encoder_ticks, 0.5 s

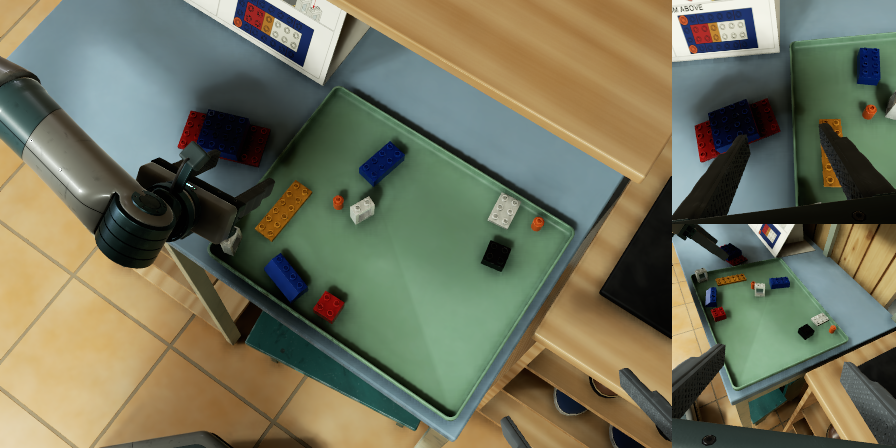R joints 27 66 5 119 -76 83 -20, 528 -356 244, 41 64 -65, 84 -54 0, 128. L joints 79 38 -90 136 -141 101 100, 577 156 86, 66 8 -75, 11 -99 -1, 77. Torso joints 668. Camera 293 -239 1140, 27 22 -94, 59 -81 -2
2356,2795,2101,3398,1184,2990,1823,128,2951,2476,1025,3601,439,3203,3187,77,668

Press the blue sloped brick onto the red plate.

2354,2795,2102,3399,1183,2989,1823,128,2956,2351,1041,3600,557,3167,3124,77,669
